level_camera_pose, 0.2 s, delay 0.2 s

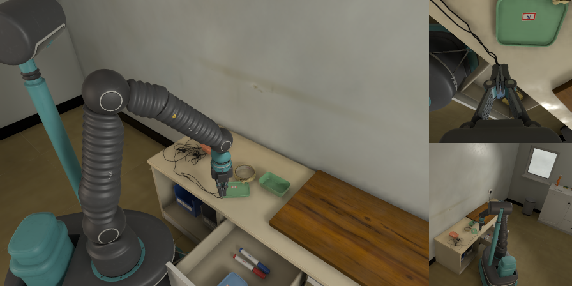R -7 815 770, 0 100 0, 100 0 7, 0. Camera 1282, -3 61 79, 100 4 0
R498704443500600500600500507000

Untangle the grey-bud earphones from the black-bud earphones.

R502714440500600499600500495014
